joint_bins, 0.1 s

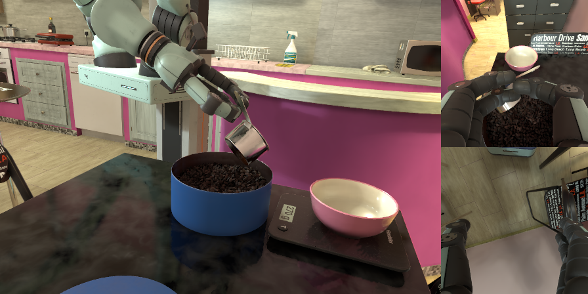R joints -31 57 -7 65 -36 80 -80, 660 60 977, 0 0 -100, 0 100 0, 152, tips 0 -92 177, 15 90 178, -15 90 178. L joints 19 31 -23 112 117 -73 79, 328 728 947, -42 74 -53, 87 50 -1, 0, tips 0 9 158, 15 -7 161, -15 -1 158. Torso joints 508. Camera 760 1061 1074, -71 -62 -33, -67 74 6

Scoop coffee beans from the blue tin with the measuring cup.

128 128 128 128 128 128 128 255 128 128 128 128 128 128 128 128 128 128 128 128 128 128 128 128 0 128 128 128 128 128 128 128 128 128 128
